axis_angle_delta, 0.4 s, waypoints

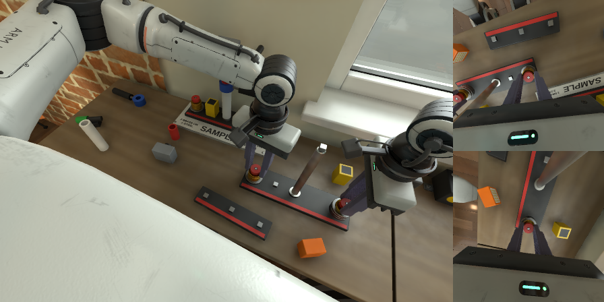R 426 -128 59, 0 0 -100, 99 16 0, 26. L 415 96 61, 0 0 -100, 11 99 0, 31. Base. Head 28 54. Camera 135 34 516, 52 28 -81, 47 -88 0

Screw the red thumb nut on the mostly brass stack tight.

right position: 0.0 0.0 0.0; gripper: 0.0
left position: 0.0 0.0 0.0; rotation: 0.00 0.00 -1.00 6.5; gripper: 0.0
